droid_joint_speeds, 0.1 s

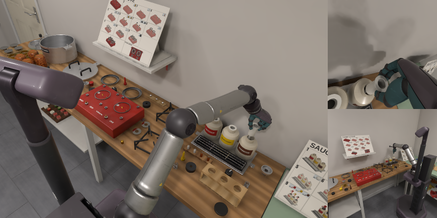R joints -1 42 -18 53 -10 55 40, 730 -142 205, 0 0 -100, 71 -71 0, 23, tips 15 26 124, 25 65 125, 6 63 124, -10 43 55, -22 42 51. Torso joints 615. Base. Camera -149 -268 942, 60 47 -65, 65 -76 5

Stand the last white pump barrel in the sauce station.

[0.00, 0.00, 0.00, 0.00, 0.00, 0.00, 0.00, 0.92, 0.000, 0.000, 0.000, 0.000, 0.000, 0.000, 0.000, 0.000, 0.000, 0.000, 0.000, 0.000, 0.000, 0.000, 0.000, 0.000, 0.000, 0.000, 0.00]
